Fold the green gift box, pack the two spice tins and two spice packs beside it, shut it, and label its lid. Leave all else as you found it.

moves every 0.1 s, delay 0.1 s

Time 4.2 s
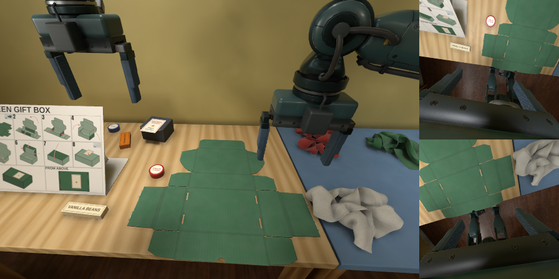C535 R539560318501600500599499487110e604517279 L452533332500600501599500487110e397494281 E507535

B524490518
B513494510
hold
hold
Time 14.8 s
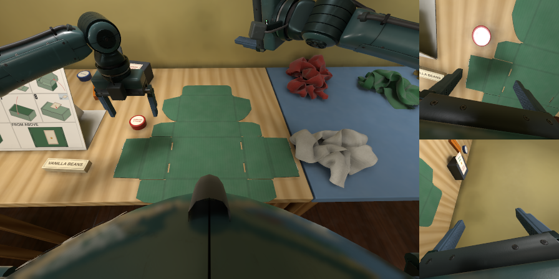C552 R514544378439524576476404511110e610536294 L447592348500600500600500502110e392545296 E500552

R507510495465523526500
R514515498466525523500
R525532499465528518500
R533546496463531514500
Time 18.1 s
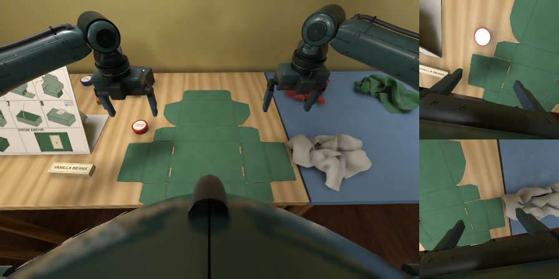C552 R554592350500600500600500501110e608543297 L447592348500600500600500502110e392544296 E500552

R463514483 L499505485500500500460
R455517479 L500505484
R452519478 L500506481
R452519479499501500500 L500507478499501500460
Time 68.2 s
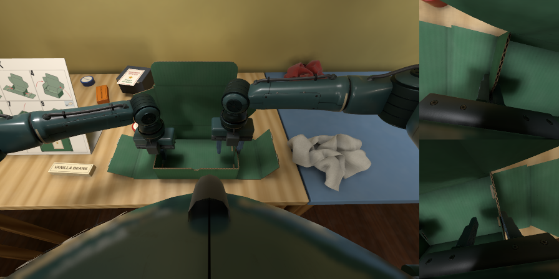C551 R514622334500600500600500498050e584548310 L462630336501600502600499498003e397561297 E500552

R511461501500500504500
R524463501499500508500
R541479501500500514500
R555496501500500519500e568504451
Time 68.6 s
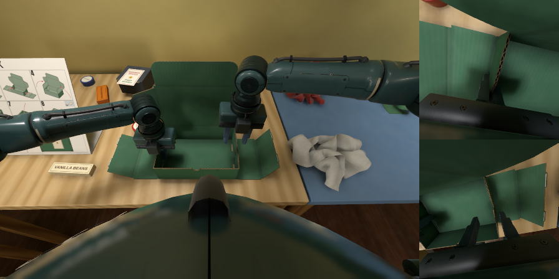C551 R520607334493600500600507498044e593542307 L462630336501600502600499498003e398561297 E500552

R561504500500500522500e564507441
R558506501500500521500
R543513501500500516500
R524521501500500511500
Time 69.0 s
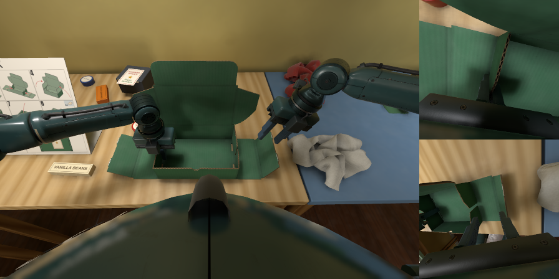C551 R544606334463593500593537498044e620544283 L462630336501600502600499498003e397561297 E500552

R505525502
R492526502500500501500
R487526502
R488523501
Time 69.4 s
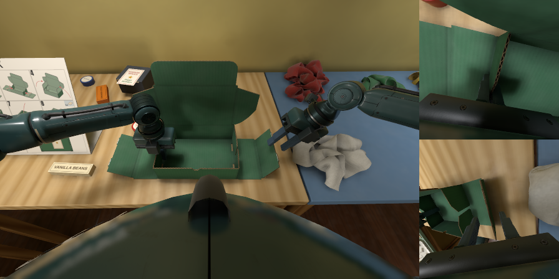C551 R549616334454589500589546498044e622549278 L462630336501600502600499498003e397561297 E500552

R493514501
R497505501
hold
hold
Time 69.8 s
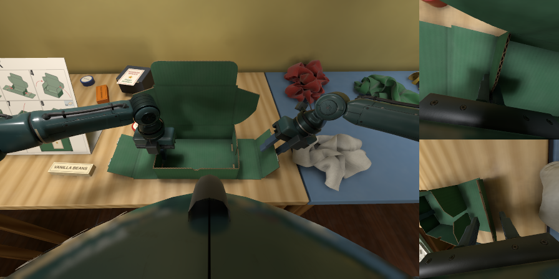C551 R546622334454589501589546498044e620552281 L462630336501600502600499498003e397561297 E500552

R500500501500500500460
R500500501500500500460
R500501502500500500460
hold
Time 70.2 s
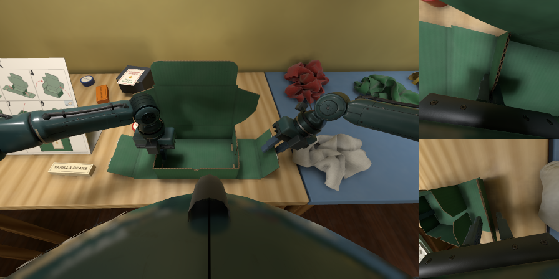C551 R546622334454589501589546498026e620551280 L462630336501600502600499498003e397561297 E500552

R499501501
hold
hold
hold
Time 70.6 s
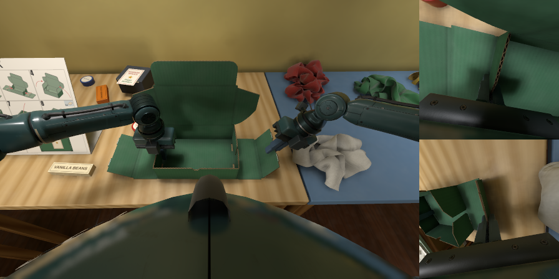C551 R546622334454589501589546499002e620552280 L462630336501600502600499498003e397561297 E500552

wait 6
R498499501499500500500
R495493501499500495500
R492486501499500489500e492488515
R489482500499500486500e487485521
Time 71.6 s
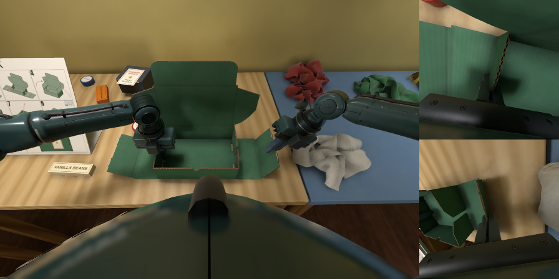C551 R546621334458591501591542499002e620551282 L462630336501600502600499498003e397561297 E500552

R487482500499500486500
R485483501498500487500
R483484501498500487500
R481485501498500486500
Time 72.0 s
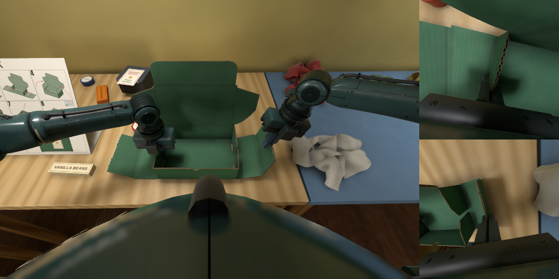C551 R542613334480598501598520498002e613545291 L462630336501600502600499498003e397561297 E500552

R480486501499500486500
R479487501499500487500
R478489501499500487500
R477492501499500486500
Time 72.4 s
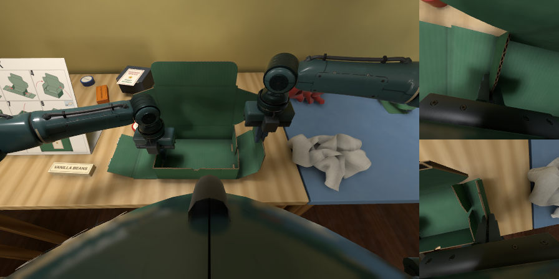C551 R535607334504600501600496499002e600540303 L462630336501600502600499498003e397561297 E500552

R476494501498500486500
R475496501498501487500e455492519
R475498501499501487500
R476500501499500487500
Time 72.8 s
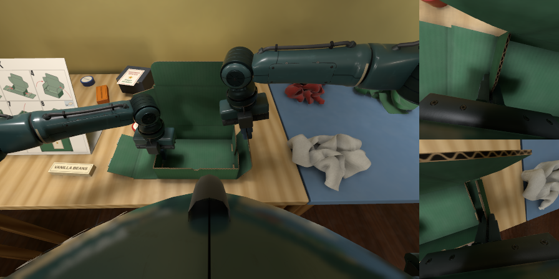C551 R526603334527596500596473499002e581536312 L462630336501600502600499498003e398561297 E500552

R478502501499500488500
R485502501499500494500
R494503501500500499500
hold
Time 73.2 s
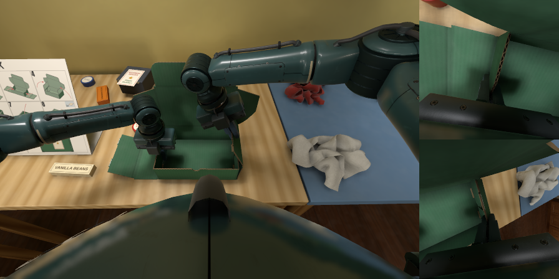C551 R518603334544590499590456499002e565536316 L462631336501600502600499498003e398562297 E500552

R498503501
R499501501500500500500
hold
hold
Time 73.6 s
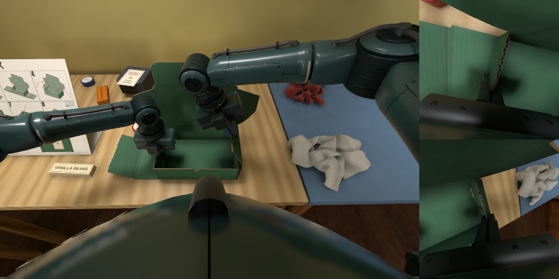C551 R518603334545589499589455499002e564536316 L462631336501600502600499498003e398561297 E500552

hold
hold
R500501501500500500500
hold
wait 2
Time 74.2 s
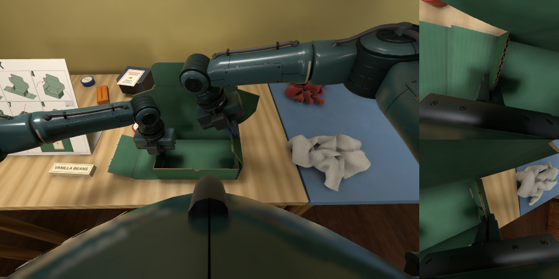C551 R518603334545589499589455499002e564536316 L462631336501600502600499498003e398561297 E500552

R499501501500500500540
R499501501500500500540
R499500502500500500540
R499500502500500500535
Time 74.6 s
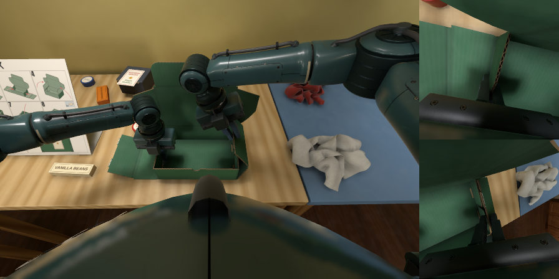C551 R518603334545589499589455499015e564536316 L462631336501600502600499498003e398561297 E500552

hold
hold
hold
hold
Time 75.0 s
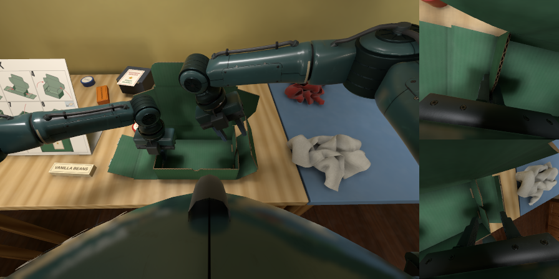C551 R518602334545589499589455499050e564536316 L462631336501600502600499498003e398561297 E500552

R502500501500500503500
R508496501500500508500
R514490501500501511500
R519485501500501513500
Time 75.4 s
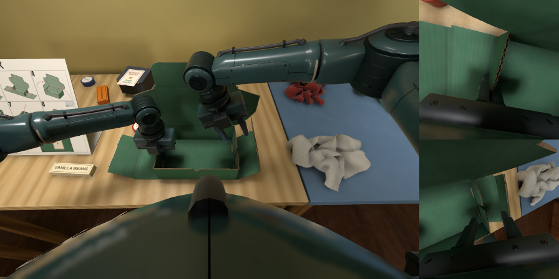C551 R519602334540592500592460499050e569535315 L462631336501600502600499498003e398561297 E500552

R523483501500500515500
R531483501500499518500
R540486501500500521500
R550494501500500523500
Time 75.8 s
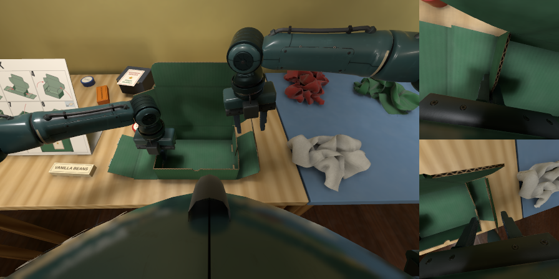C551 R530594334518598500598482499050e591533308 L462631336501600502600499498003e398561297 E500552

R553504500500500526500e569512441
R546518500499500530500
R534526501500500530500
R521528502501500525500
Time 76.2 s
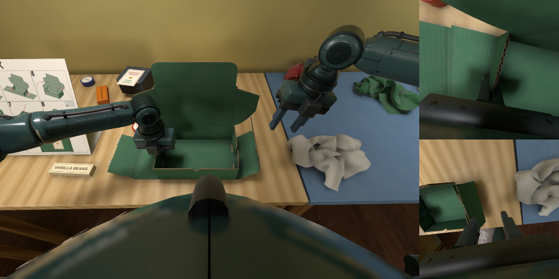C551 R550595333477597499597523499050e620539284 L462631336501600502600499498003e397561297 E500552

R510523503501500518500
R503513502500500509500
hold
hold
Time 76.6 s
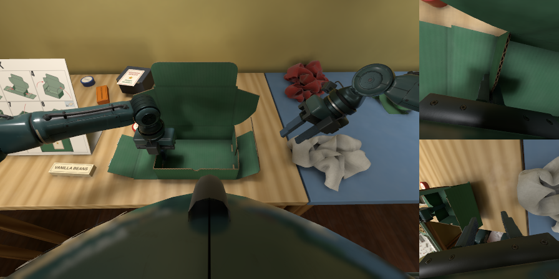C551 R556605333451587500587549499050e626545272 L462631336501600502600499498003e397561297 E500552

R492512501
R484524502
R479529502500500501500
R477528502500500502500
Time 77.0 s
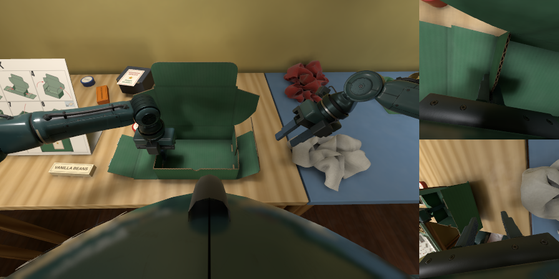C551 R553609333451587500587549499050e625547275 L462631336501600502600499498003e398561297 E500552

R475522502500501504500
R473513502500501506500e492508510
R471503501500500506500e492504511
R469495502500500505500
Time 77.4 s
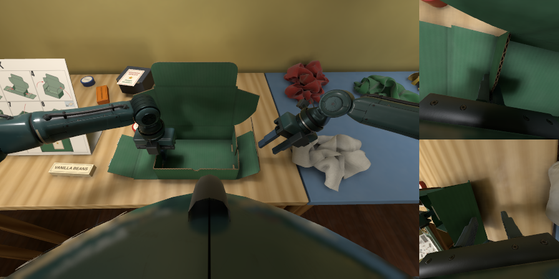C551 R542619334446584500584554498050e621552280 L462631336501600502600499498003e398561297 E500552

R467494502500500502500
R467496502
R468500502500500497500
R469502502499500494500
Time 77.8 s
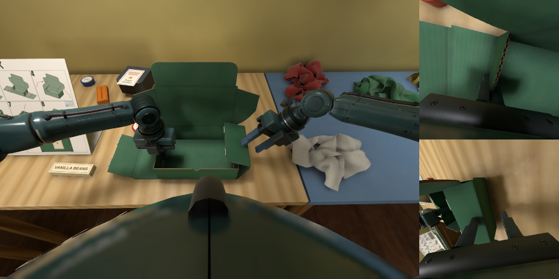C551 R528616334442582501582558499050e616553286 L462630336501600502600499498003e398561297 E500552

R472503501499500491500
R478504501500500488500
R486505501500500486500e474489524
R493506502499500485500
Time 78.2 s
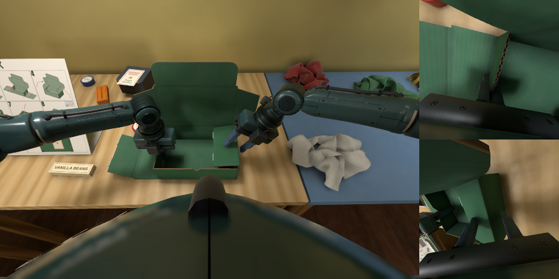C551 R517617334453588500588547499050e606552296 L462630336501600502600499498003e398561297 E500552

R498507502499500484500
R498508501500500484497
R499509501500500485500
R498509501499500485500
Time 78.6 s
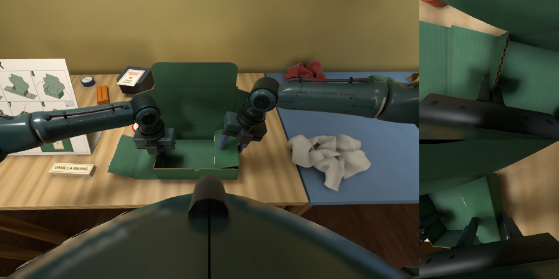C551 R515619334476597500597524499049e596548305 L462631336501600502600499498003e398561297 E500552

R498509501499500486500
R498508501500500487500
R498506501500500493500
hold
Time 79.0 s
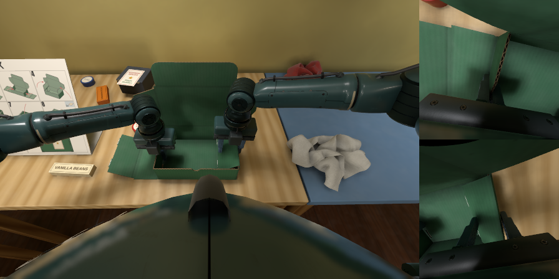C551 R515622334498600500600502498048e585546310 L462631336501600502600499498003e398561297 E500552

hold
hold
R502505502507500500490
R506508503515500500490
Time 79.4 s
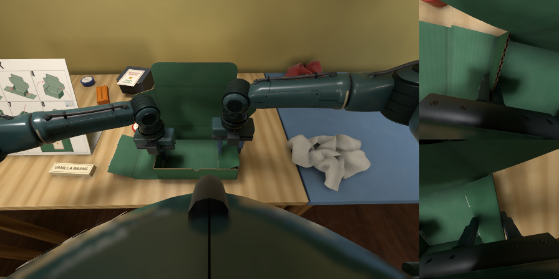C551 R515622334500600500600500498048e584546311 L462631336501600502600499498003e398561297 E500552

R508509504518500500490
R509510504517500500490
R509511505517500500472e508503496
R509512506517501499500
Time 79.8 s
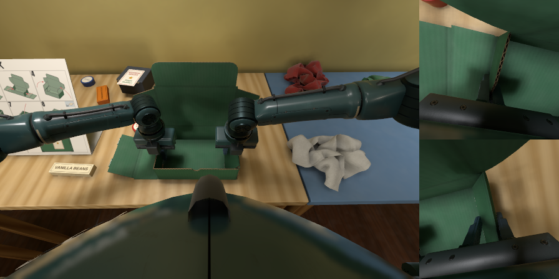C551 R518625335500597525600500499030e588547309 L462631336501600502600499498003e398561297 E500552

R506512506512501499500
R503514505507500500500
R501516504
R501516503
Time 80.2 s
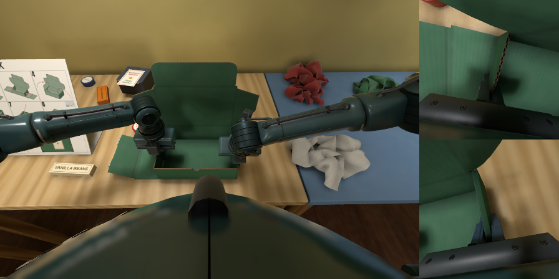C551 R520628337500590544600501499010e589549308 L462631336501600502600499498003e398562297 E500552

R501516502
R501517501499501500497
R501518501
R500519501499500500500
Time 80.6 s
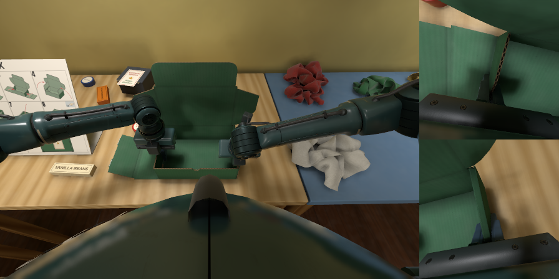C551 R520630337500590545600500498009e589551308 L462631336501600502600499498003e398562298 E500552

hold
R501518502499500500500
hold
hold
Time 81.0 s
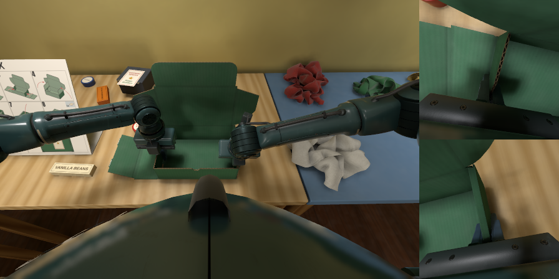C551 R520631337500590543600500499010e589551308 L462631336501600502600499498003e398562298 E500552

R500512502 L499500498499501500540
R500508502 L499484498499501500540
R501507502 L500460501500500500540
L498444501500499500533
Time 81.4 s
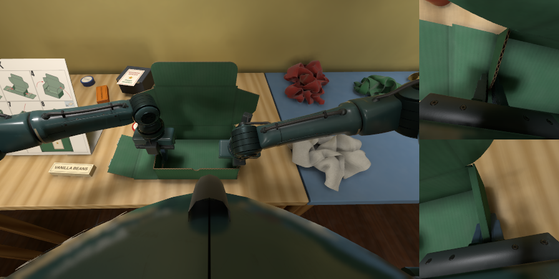C551 R520630336500590543600500499009e589551308 L462628335501600501600499497017e397560297 E500552

L488444501500500498500
L473452501499500496500
L456471500499500494500e465481470
L442490499499500492500e460488457
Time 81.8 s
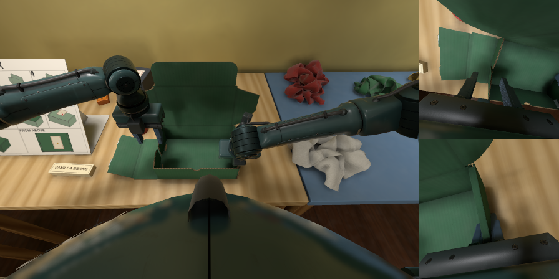C551 R520631336500590543600500499009e589551308 L456604335504600501600496497050e390551294 E500552

L436501498499500491500e462491451
L436507498499499491500
L441519498499499491500
L448531499500500493500
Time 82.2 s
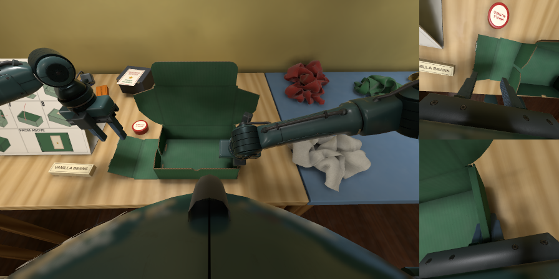C551 R520630336500590543600500499009e589551308 L429602334517599500599483498050e374546274 E500552

L461536500500500495500
L476533500
L489521500500500499500
hold
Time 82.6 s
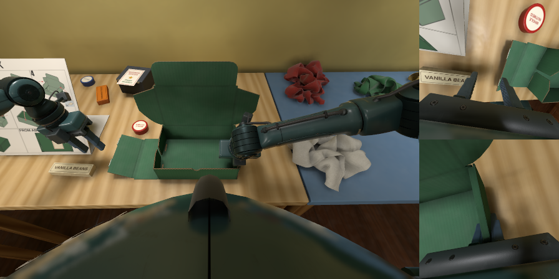C551 R520630336500590543600500499009e589551308 L412616334525597500597475498050e371548265 E500552

hold
hold
hold
hold
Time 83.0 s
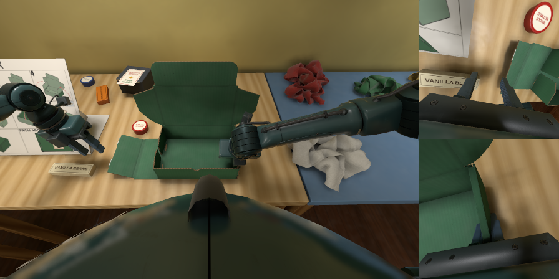C551 R520630336500590543600500499009e589551308 L411617333525597500597475498050e370548265 E500552

L501501502
hold
hold
hold
L500510502
